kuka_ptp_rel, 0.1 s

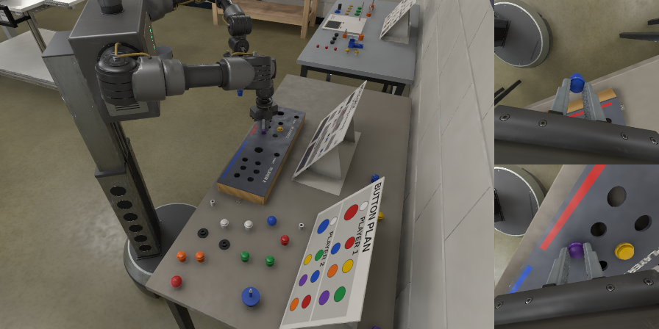R joints 83 -8 -115 67 -65 2 61, 522 14 73, 0 0 -100, 96 28 0, 23. L joints 95 33 -116 114 -67 -5 -84, 462 241 152, 0 0 -100, 95 31 0, 21. Torso joints 879. Base. Camera 251 -1011 907, 13 70 -70, 98 -20 -1

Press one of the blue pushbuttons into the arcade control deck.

R: PTP_REL {A1 -0.02, A2 -0.06, A3 -0.04, A4 -0.18, A5 0.01, A6 0.09, A7 -0.10}
R: GRIP(35.3)
L: PTP_REL {A1 -0.02, A2 0.00, A3 -0.01, A4 -0.12, A5 0.02, A6 0.05, A7 -0.11}
L: GRIP(0.3)
